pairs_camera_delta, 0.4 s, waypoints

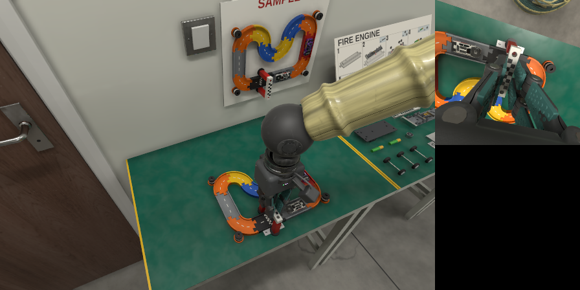R 126 137 549, 5 70 71, -92 30 -23, 14. Base. Camera 583, -5 -69 -72

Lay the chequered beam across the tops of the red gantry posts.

position x=+2 y=+1 z=+2 rotation rx=+0.3 ry=-0.1 rz=-0.5 grip=-4 | base forward=+0 left=+0 turn_left=+0.0
